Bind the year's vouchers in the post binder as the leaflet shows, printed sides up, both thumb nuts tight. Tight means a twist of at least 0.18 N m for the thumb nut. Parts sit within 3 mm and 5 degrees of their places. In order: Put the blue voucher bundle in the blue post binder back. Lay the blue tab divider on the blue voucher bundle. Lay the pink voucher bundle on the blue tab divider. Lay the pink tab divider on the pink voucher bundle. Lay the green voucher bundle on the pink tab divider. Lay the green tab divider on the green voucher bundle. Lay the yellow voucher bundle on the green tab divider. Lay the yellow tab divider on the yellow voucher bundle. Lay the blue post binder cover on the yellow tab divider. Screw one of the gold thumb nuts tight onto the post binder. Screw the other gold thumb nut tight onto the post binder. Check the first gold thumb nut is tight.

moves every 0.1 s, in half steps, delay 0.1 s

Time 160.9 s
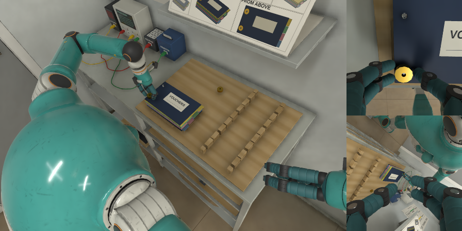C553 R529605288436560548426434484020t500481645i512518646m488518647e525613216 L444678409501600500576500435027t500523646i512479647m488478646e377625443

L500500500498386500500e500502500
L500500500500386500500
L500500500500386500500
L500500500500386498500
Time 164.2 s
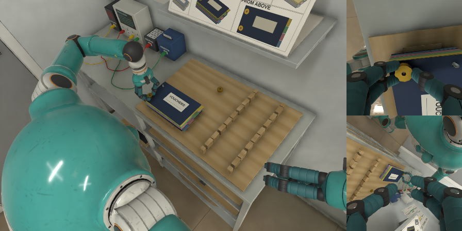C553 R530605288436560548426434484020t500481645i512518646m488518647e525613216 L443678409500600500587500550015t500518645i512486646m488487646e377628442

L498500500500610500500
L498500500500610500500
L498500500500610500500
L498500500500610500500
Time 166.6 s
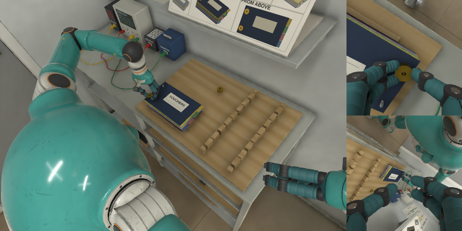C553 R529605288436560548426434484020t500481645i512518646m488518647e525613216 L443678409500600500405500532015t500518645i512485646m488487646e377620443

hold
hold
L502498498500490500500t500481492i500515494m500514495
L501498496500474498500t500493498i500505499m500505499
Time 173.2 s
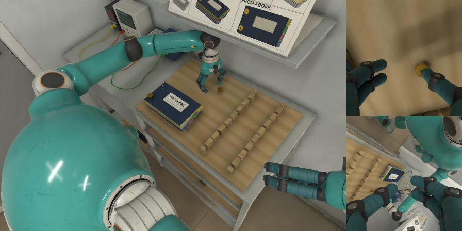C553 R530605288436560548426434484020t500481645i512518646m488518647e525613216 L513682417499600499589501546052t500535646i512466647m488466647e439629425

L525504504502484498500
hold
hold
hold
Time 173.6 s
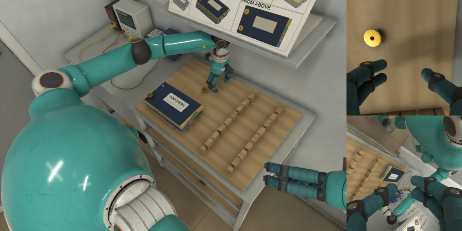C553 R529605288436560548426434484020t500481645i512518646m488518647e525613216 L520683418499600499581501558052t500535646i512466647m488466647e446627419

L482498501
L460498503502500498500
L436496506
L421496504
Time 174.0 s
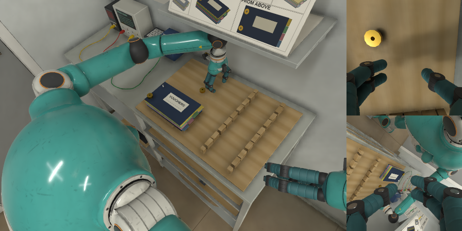C553 R530605288436560548426434484020t500481645i512518646m488518647e525613216 L516683418501600500581499558052t500535646i512466647m488466647e441629423

L432496504
L454498502
L478500500
hold
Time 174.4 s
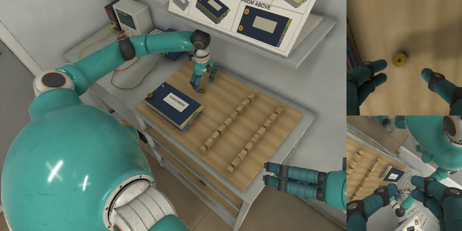C553 R529605288436560548426434484020t500481645i512518646m488518647e525613216 L503682419501600501581499558052t500535646i512466647m488466647e428631432

hold
hold
L496514503500502502500t500495500i500505500m500505500
L492528503499502504500
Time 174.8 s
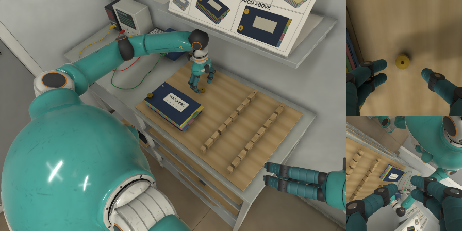C553 R530605288436560548426434484020t500481645i512518646m488518647e525613216 L502682419501600500581499558052t500535646i512466647m488466647e428631432

L494534503498500502500t500495500i500505500m500505500
L498530502t500496500i500505500m500505500
L500520500t500493499i500505499m500505499
L500510500t500498500i500502500m500503500
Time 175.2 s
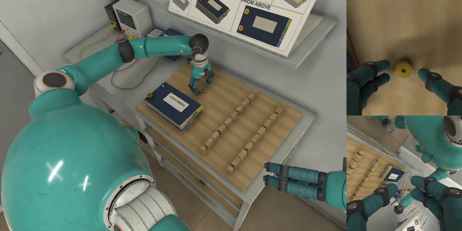C553 R530605288436560548426434484020t500481645i512518646m488518647e525613216 L501688420499600500582501558041t500529646i512472647m488471647e427634432

L500504500i500501500
hold
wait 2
L500500498t500495500i500505500m500505500
hold
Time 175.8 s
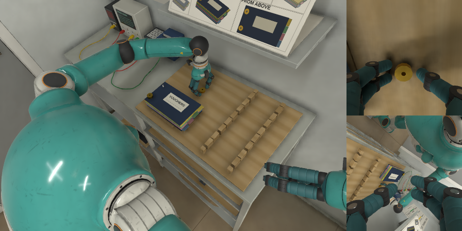C553 R529605288436560548426434484020t500481645i512518646m488518647e525613216 L501690420499600500582501558036t500527646i512474647m488474647e427634431

L500500500502498500500t500495500i500505500m500505500
L500500500t500495500i500505500m500505500
L500500500500500500500t500495500i500505500m500505500
Lt500495500i500505500m500505500
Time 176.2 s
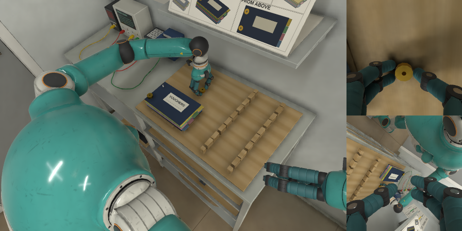C553 R529605288436560548426434484020t500481645i512518646m488518647e525613216 L501690419500600500581500558025t500521646i512480647m488479647e427634431

Lt500495500i500505500m500505500
Lt500497499i500503499m500503499
Lt500490496i500508497m500508497
Lt500483492i500513495m500513495
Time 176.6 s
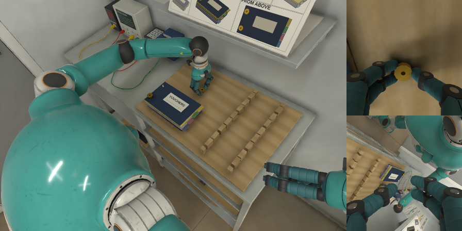C553 R529605288436560548426434484020t500481645i512518646m488518647e525613216 L501690419500600500581500558018t500518646i512483647m488483647e427634431

Lt500480491i500514494m500514494
Li500515494m500515494
L500498500
L496488501
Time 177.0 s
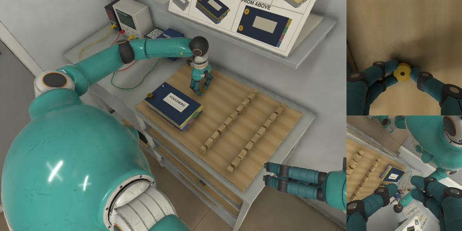C553 R529605288436560548426434484020t500481645i512518646m488518647e525613216 L501690419500600500581500558015t500516645i512484646m488484646e427634431

L490474502500496498500i500515494
L474466505500482498500
L459464508500464500500
L449468509498440500500
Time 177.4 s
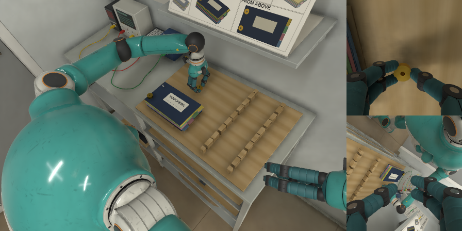C553 R530605288436560548426434484020t500481645i512518646m488518647e525613216 L497684420501600500576499565015t500516645i512484646m488484646e424633433

L443474510498422500500
L441476509498414502500e447486524
L441478509498412502500e449482521
L441478511500412500500
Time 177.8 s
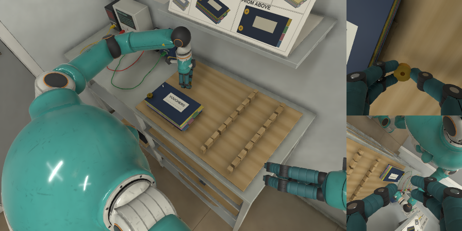C553 R529605288436560548426434484020t500481645i512518646m488518647e525613216 L485678422500600500528500596015t500516645i512484646m488484646e414631438

L439482511500412500500e442482519
L439486511498412500500e440472517
L439488511498412500500e439478513
L439488511498412500500
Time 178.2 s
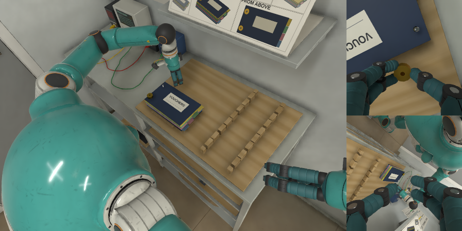C553 R530605288436560548426434484020t500481645i512518646m488518647e525613216 L472675425501600501464500593015t500516645i512484646m488484646e401627442

L439494509498414500500
L453494509498430500500
L469498506498450502500
L486500503498474502500
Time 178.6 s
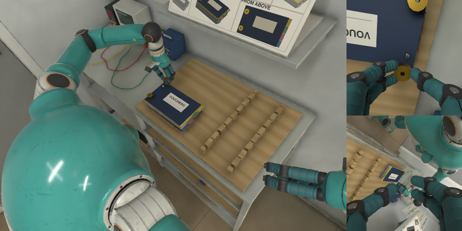C553 R529605288436560548426434484020t500481645i512518646m488518647e525613216 L460673427501600500420500559015t500516645i512484646m488484646e388625444

L496498501500490500500
L500498500
hold
hold
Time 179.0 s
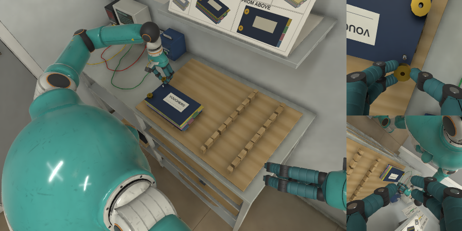C553 R529605288436560548426434484020t500481645i512518646m488518647e525613216 L459673427500600500415500553015t500516645i512484646m488484646e387625444

L497502496500498500500
L495504493500496500500
L492504491500494500500
L494504491500494500500e498510498
L494504491500496500500e501530494
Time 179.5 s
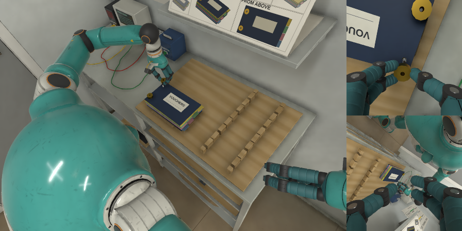C553 R529605288436560548426434484020t500481645i512518646m488518647e525613216 L458674426500600500414500550015t500516645i512484646m488484646e386625444

L494506491500496502500e504546491
L495506495500494502500e503542491
L495510497e499518496
L498510500e494496501
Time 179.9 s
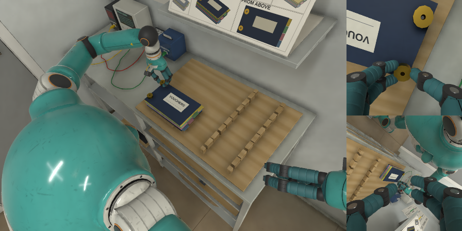C553 R530605288436560548426434484020t500481645i512518646m488518647e525613216 L457675424500600500412500547015t500516645i512484646m488484646e386633442

L500510500e494490503
L500508500e496490503
L500508500e496498501
hold
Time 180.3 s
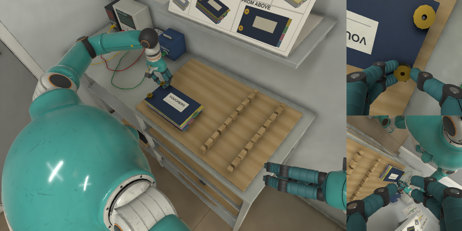C553 R530605288436560548426434484020t500481645i512518646m488518647e525613216 L457677424499600500412499547015t500516645i512484646m488484646e386631442

L500500500
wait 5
L500500502
L501500504
hold
hold
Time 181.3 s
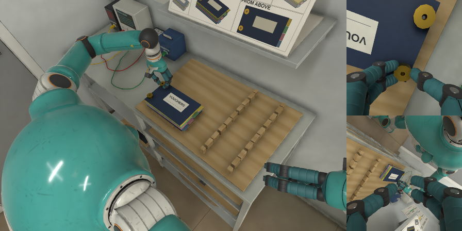C553 R529605288436560548426434484020t500481645i512518646m488518647e525613216 L457677424499600500412499547015t500516645i512484646m488484646e386631442

L500500502
L500500500
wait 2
L500500500500528498500t500486495i500512496m500511496
L502500500500558498500t500489496i500510497m500509497
L502500500500586500500t500491497i500508498m500508498
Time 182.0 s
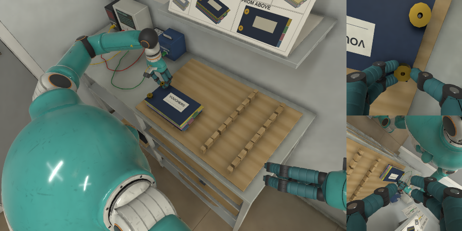C553 R529605288436560548426434484020t500481645i512518646m488518647e525613216 L457677424500600500419500559016t500517645i512484646m488484646e385631442

L502500500500602500500t500492497i500507498m500506498
L502500498500612500500t500493498i500506498m500505499
L500500498502612500500t500494498i500505498m500504498
L500500498502614500500t500495499i500504499m500503499
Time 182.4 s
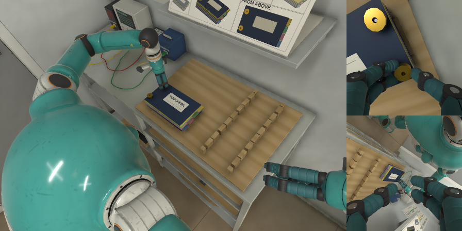C553 R529605288436560548426434484020t500481645i512518646m488518647e525613216 L457677424500600500481500598017t500518646i512484646m488484647e385629443

L500500498500614500500t500496499i500503499m500502499
L500500498500614502500
L500502498502614500500i500502499
L498502498502614500500t500496499m500501500
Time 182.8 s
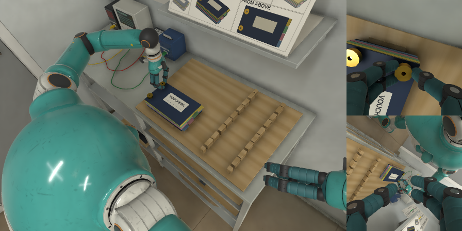C553 R530605288436560548426434484020t500481645i512518646m488518647e525613216 L457677424500600500560500580018t500519646i512484646m488484646e385628443

L498500500500614500500
L498500500500612502500
L498502500502612500500
L498502500502612500500t500496499i500502500
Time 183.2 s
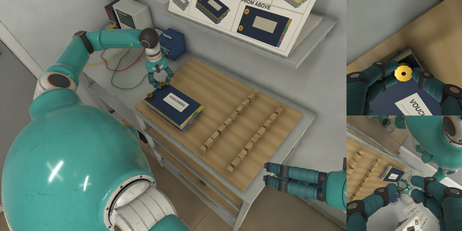C553 R530605288436560548426434484020t500481645i512518646m488518647e525613216 L457677423500600500600500509018t500519646i512484646m488484647e385626443

L498500500500614500500t500497499
L498500502500614500500
L498502502502612500500
L498502502502614500500i500501500m500501500
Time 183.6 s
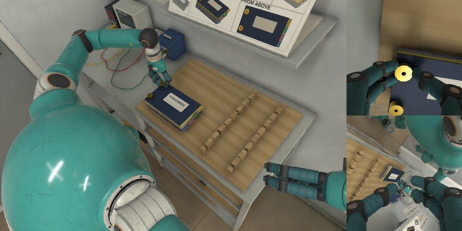C553 R530605288436560548426434484020t500481645i512518646m488518647e525613216 L457677423500600499573499432018t500519646i512484647m488484647e385625444

L500502502502614500500t500497499m500500499
L500502502502612500500m500499500e500488502
L500502502502612500500
L500500502502614500500t500496499i500501499m500501500
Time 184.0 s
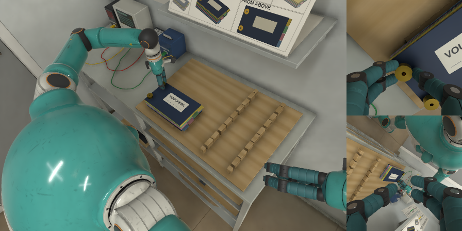C553 R529605288436560548426434484020t500481645i512518646m488518647e525613216 L457677423500600500498500400019t500519646i512484647m488483646e385623444

L500500502500614500500t500495498i500502499m500502500
L500502502500612500500
L500502502502612500500i500503499
L502500502502614500500t500494498m500503499
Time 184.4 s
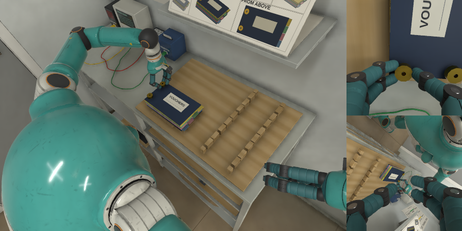C553 R529605288436560548426434484020t500481645i512518646m488518647e525613216 L457677423500600499424500435018t500519646i512483647m488483647e385622444

L502500502502612500500t500493498i500504499m500504499
L502500500500600500500t500492498
L502500500500582500500
L502500500500548500500t500493498
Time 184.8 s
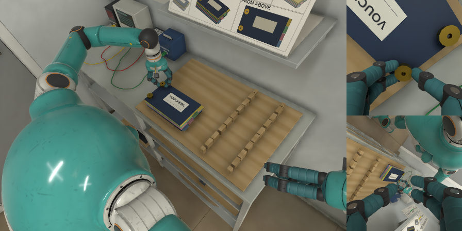C553 R529605288436560548426434484020t500481645i512518646m488518647e525613216 L457677424500600500400500506017t500518646i512484647m488484647e385621444

L502500500500518500500t500494498m500503499
Lt500495498i500503499m500502499
Lt500496498i500502499
L502502500500496498500t500497499m500501500
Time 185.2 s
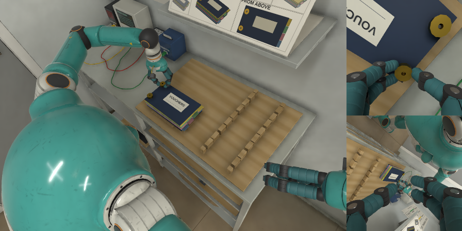C553 R529605288436560548426434484020t500481645i512518646m488518647e525613216 L457677424500600500402500520018t500519646i512484647m488484647e385621444

L502502500500480498500t500499500i500501500
L502500500500458500500t500500501i500499500m500499500
L502500500500426500500t500502500i500497500m500498500e502498500
L502502500500400500500t500503499i500496500m500496500
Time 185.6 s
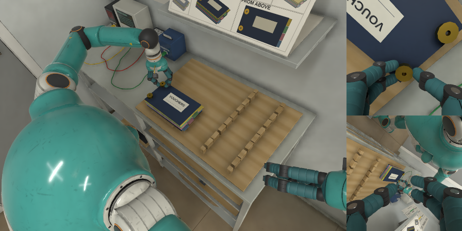C553 R529605288436560548426434484020t500481645i512518646m488518647e525613216 L457677424500600500400500498020t500520647i512483646m488483647e385621444

L500500500498390500500t500503499i500495500m500495500
L500502500498386500500
L500500500500386500500i500498500
L500500500500386500500
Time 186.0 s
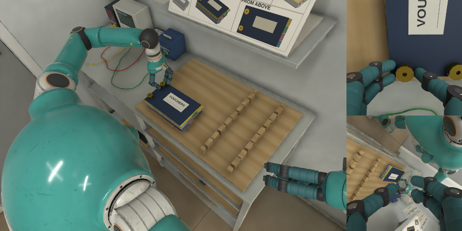C553 R529605288436560548426434484020t500481645i512518646m488518647e525613216 L457677424500600500433500426028t500524646i512479646m488479647e385622444

L500500500498386500500t500499500
L500500500498388498500
L500500500500386500500
L498500500500386500500e500500500
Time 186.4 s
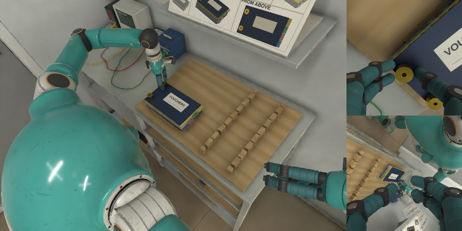C553 R530605288436560548426434484020t500481645i512518646m488518647e525613216 L457677424501600500511500401028t500523646i512478646m488478647e385623444

L500500500498386500500
L500500500498386500500
L500500500500388500500
L500500500500388500500
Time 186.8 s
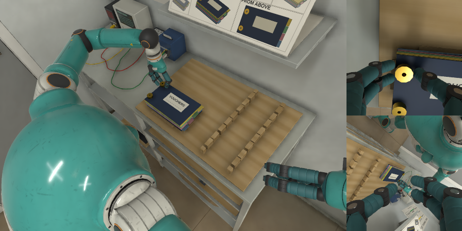C553 R529605288436560548426434484020t500481645i512518646m488518647e525613216 L457677424500600500582500442028t500523646i512478646m488478647e385624444

L500500498498386500500
L500500500498386500500
L500500500500388500500
L500500500500386500500
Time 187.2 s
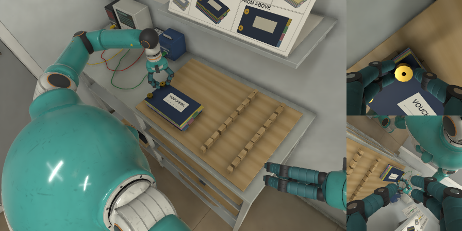C553 R529605288436560548426434484020t500481645i512518646m488518647e525613216 L457677424500600500597500522028t500523646i512478646m488478647e385626443

L500500500500386500500
L500500500498386500500
L500500500498388498500
L500500500498386500500e500502500
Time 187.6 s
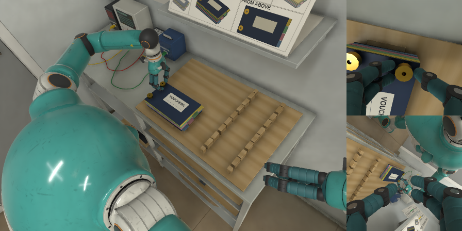C553 R530605288436560548426434484020t500481645i512518646m488518647e525613216 L457677424500600500548500588028t500523646i512478646m488478647e385628443

L500500500498388500500
L500500500500386500500
L500500500500386500500
L500500500498390500500
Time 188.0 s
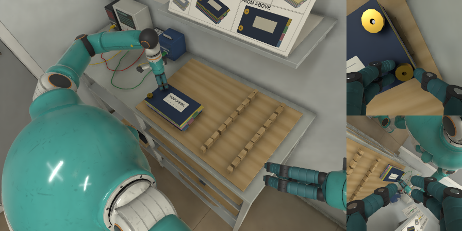C553 R530605288436560548426434484020t500481645i512518646m488518647e525613216 L457677424501600500466500594028t500523646i512478646m488478647e385630443

L500500500498400500500
L500502500500418500500
L500502500500452500500
L500500500
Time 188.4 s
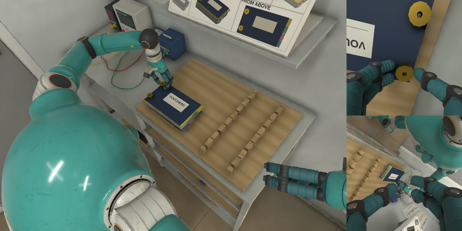C553 R530605288436560548426434484020t500481645i512518646m488518647e525613216 L457677424500600500415500553028t500523646i512478646m488478647e386632442

L500498500500498500500
hold
L500500500
Lt500495500i500504500m500505500
L500500500500504500500i500505500
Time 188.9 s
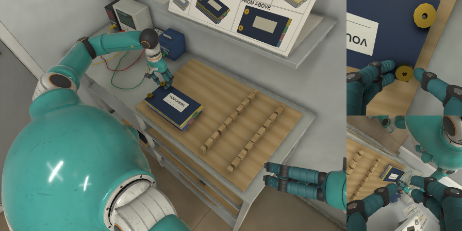C553 R529605288436560548426434484020t500481645i512518646m488518647e525613216 L457677424500600500413500550027t500523646i512478646m488478647e386632442

L498500502498510500500t500499500m500505500
L500500500498518500500t500497498i500500499m500501499
L500500500500530500500t500494498i500502499m500502499
L500500500502562500500t500491497i500504498m500504498
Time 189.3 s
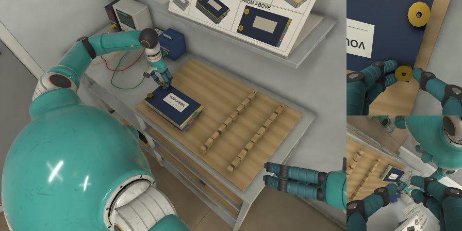C553 R529605288436560548426434484020t500481645i512518646m488518647e525613216 L457677424500600499419500559021t500520645i512482646m488483646e386632442

L500500500502594500500t500495498i500502499m500501499
L502500500500610500500t500496498i500503499m500502499
L502498500500614500500t500495498i500503499m500503499
L500498500502614500500t500494498i500504499
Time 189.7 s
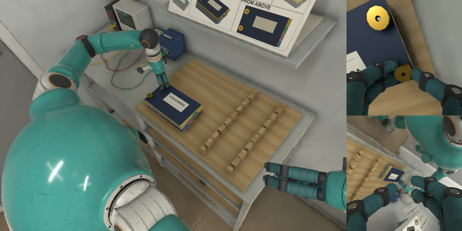C553 R529605288436560548426434484020t500481645i512518646m488518647e525613216 L457677424500600499475501597018t500518645i512482646m488483646e385630443

L500500498502616500500t500493498m500504499
L500500498500616500500i500505499
L500500498500616500500t500492498i500505499m500505499
L498500500500616500500
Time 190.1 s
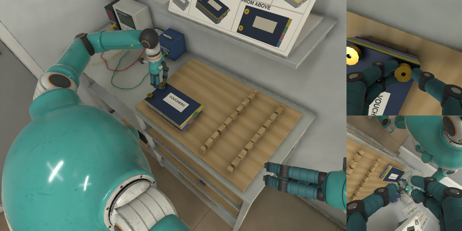C553 R530605288436560548426434484020t500481645i512518646m488518647e525613216 L457677424500600499556500583017t500518645i512483646m488484646e385628443

L498500500502614500500t500491497i500505498
L498500500502614500500
L498500500502614500500
L498500500500614500500
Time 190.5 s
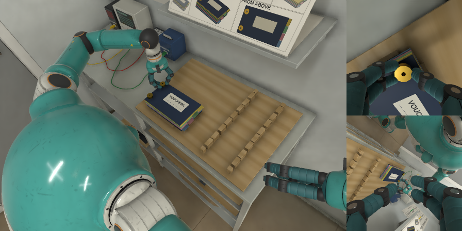C553 R530605288436560548426434484020t500481645i512518646m488518647e525613216 L457677424500600500599500513017t500518645i512484645m488484646e385627443

L498500500502616500500
L498500502502614500500
L498500502502614500500
L498500502502616500500e498486502
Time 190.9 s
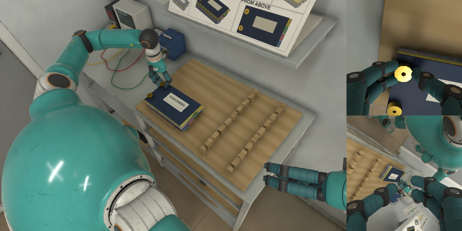C553 R530605288436560548426434484020t500481645i512518646m488518647e525613216 L457677423500600500575499434017t500518645i512484645m488484646e385625444

L498500502502614500500
L498500502500614500500
L499500504500614500500
L501500504502616500500
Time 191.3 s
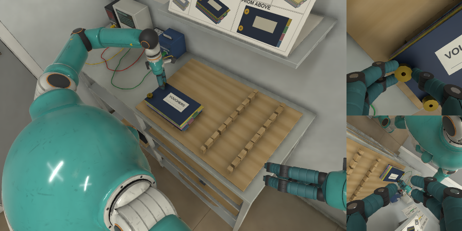C553 R530605288436560548426434484020t500481645i512518646m488518647e525613216 L457677423500600499500499400017t500518645i512484645m488484646e385623444

L500500502502614500500
L500500502502614500500
L501500504502616500500
L500500502502616500500
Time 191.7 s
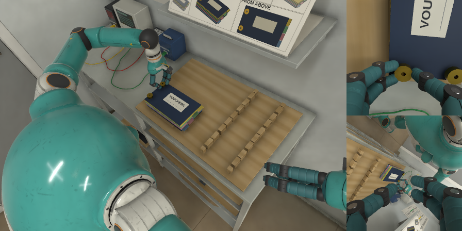C553 R529605288436560548426434484020t500481645i512518646m488518647e525613216 L457677423500600500425500434017t500518645i512484645m488485646e385622444

L502500502500614500500
L502500502500600500500
L502500502500582498500e498490500
L502500502500548498500
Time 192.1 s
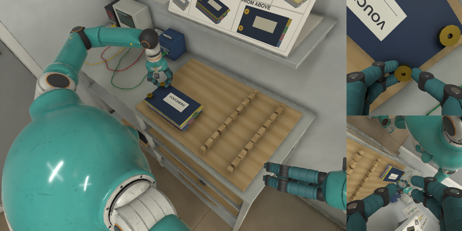C553 R529605288436560548426434484020t500481645i512518646m488518647e525613216 L457677424500600500400500506017t500518645i512484645m488484646e385621444

L502500500500518500500
hold
hold
L502498500500478500500t500493498i500503500
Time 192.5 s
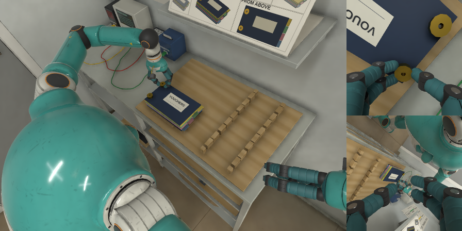C553 R529605288436560548426434484020t500481645i512518646m488518647e525613216 L457677424500600499402500521017t500518645i512484645m488484646e385620444

L504498499502454498500t500498500i500501500m500501500
L504498499502424498500t500501500i500499500m500499500
L504498499500398498500t500502500i500498500m500498500
L502500500498386500500t500502499i500497500m500497500
